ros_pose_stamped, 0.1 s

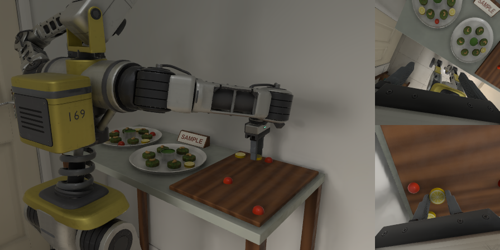R 521 -286 55, 0 0 -100, -100 2 0, 38. L 218 218 332, 14 3 -99, 20 -98 0, 110. Base. Camera -491 -678 462, 79 54 -27, 56 -83 0
right_pose: {position: {x: 0.5205, y: -0.2859, z: 0.0555}, orientation: {x: -0.698, y: 0.716, z: 0.000, w: 0.002}}
right_gripper: {position: 0.0381}
left_pose: {position: {x: 0.2182, y: 0.2176, z: 0.3317}, orientation: {x: -0.992, y: -0.101, z: -0.073, w: 0.007}}
left_gripper: {position: 0.1100}
base: {forward: 0.0000, left: 0.0000, turn_left: 0.000}

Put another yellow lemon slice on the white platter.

right_pose: {position: {x: 0.5207, y: -0.2858, z: 0.0586}, orientation: {x: -0.698, y: 0.716, z: 0.000, w: 0.002}}
right_gripper: {position: 0.0364}
